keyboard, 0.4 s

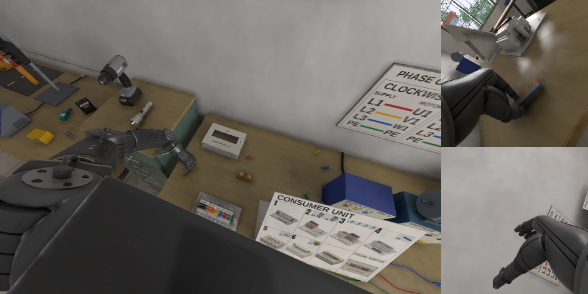R 501 22 154, -16 -7 98, 97 15 17, 81, tips 13 -10 103, 18 89 104, 3 89 105, -11 90 102, -24 88 86. L -156 759 353, 19 98 1, -74 14 65, 5, tips 12 -26 104, 13 -50 106, 5 -36 62, -8 -34 56, -18 -33 50. Base. Head 22 58. Camera 1554, 0 85 53, 100 0 0

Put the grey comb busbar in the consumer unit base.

L> d1 x5 thumb 1 -5 -2 index 2 8 -2 middle 0 0 -2 ring 0 0 -1 little 1 0 -1
